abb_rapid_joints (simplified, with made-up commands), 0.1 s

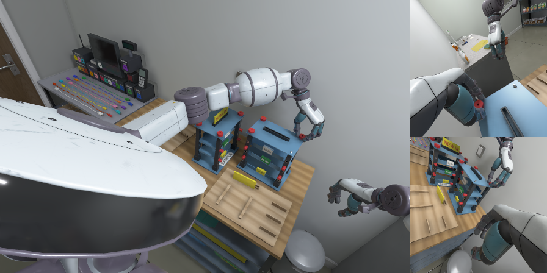R joints 119 59 -111 101 99 -40 -10, 732 -244 196, 1 0 -100, 67 74 1, 31, tips 22 32 153, 33 84 154, 9 83 154. L joints 102 17 -73 48 105 -76 -55, 903 13 267, -1 0 -100, -13 99 0, 18, tips 22 -37 153, 34 -74 155, 9 -77 154. Torso joints 513. Base. Camera 68 -180 890, 54 51 -67, 72 -69 5
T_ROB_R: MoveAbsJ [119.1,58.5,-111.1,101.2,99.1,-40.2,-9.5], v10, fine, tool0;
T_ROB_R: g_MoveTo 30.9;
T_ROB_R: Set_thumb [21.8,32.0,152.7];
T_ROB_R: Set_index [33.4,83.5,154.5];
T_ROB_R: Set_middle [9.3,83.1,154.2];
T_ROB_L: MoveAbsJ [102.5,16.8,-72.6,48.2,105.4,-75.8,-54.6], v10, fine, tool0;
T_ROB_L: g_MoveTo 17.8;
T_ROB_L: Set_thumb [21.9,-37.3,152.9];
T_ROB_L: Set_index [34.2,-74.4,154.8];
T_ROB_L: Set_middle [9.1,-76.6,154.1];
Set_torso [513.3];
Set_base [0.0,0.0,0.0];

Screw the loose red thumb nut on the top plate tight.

T_ROB_R: g_MoveTo 30.7;
T_ROB_R: Set_thumb [21.7,32.2,152.6];
T_ROB_R: Set_index [33.4,83.4,154.5];
T_ROB_L: MoveAbsJ [102.6,16.7,-72.8,48.1,105.2,-75.9,-54.2], v10, fine, tool0;
T_ROB_L: g_MoveTo 3.1;
T_ROB_L: Set_thumb [22.5,-49.2,150.0];
T_ROB_L: Set_index [32.8,-67.9,152.9];
T_ROB_L: Set_middle [8.9,-70.6,151.7];
Set_base [0.0,0.1,0.0];
